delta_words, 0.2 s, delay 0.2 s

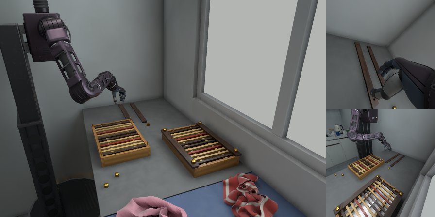R -273 480 1295, 2 100 4, 52 -4 85, 41, tips 13 13 104, 20 66 105, 5 66 105, -8 34 56, -18 33 50. Base. Camera 614, 0 38 92, 100 1 0

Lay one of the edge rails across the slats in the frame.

R right 5 down 2 away 54 tipnear 1 cw 18 tipleft 1t500500500i501500500m500500500r500500500l500500500 B500500500
